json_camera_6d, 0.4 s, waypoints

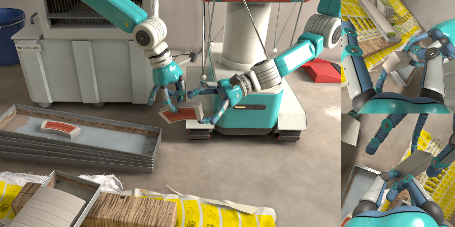R 23 -28 891, 36 83 42, -42 55 -72, 18, tips 0 -4 123, -17 0 79, 0 28 125, -97 0 108. L 73 -16 861, -90 44 -4, -36 -79 -50, 70, tips 0 41 123, 94 0 110, 0 -43 123, -94 0 110. Camera 767, 0 -83 -55
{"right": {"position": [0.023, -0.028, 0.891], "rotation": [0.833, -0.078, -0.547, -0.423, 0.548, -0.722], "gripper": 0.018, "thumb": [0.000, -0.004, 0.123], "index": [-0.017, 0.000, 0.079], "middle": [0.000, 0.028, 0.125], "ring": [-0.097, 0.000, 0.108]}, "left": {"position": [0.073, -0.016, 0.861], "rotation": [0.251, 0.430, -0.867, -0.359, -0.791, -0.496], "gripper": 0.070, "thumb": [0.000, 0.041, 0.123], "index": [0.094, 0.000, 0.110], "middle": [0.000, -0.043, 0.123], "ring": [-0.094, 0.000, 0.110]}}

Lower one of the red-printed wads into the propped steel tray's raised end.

{"right": {"position": [0.015, -0.027, 0.889], "rotation": [0.833, -0.078, -0.547, -0.423, 0.548, -0.722], "gripper": 0.002, "thumb": [0.000, 0.005, 0.118], "index": [-0.017, 0.000, 0.079], "middle": [0.000, 0.013, 0.120], "ring": [-0.097, 0.000, 0.107]}, "left": {"position": [0.078, -0.020, 0.860], "rotation": [0.251, 0.430, -0.867, -0.358, -0.791, -0.496], "gripper": 0.071, "thumb": [0.000, 0.041, 0.123], "index": [0.096, 0.000, 0.109], "middle": [0.000, -0.043, 0.123], "ring": [-0.096, 0.000, 0.109]}}
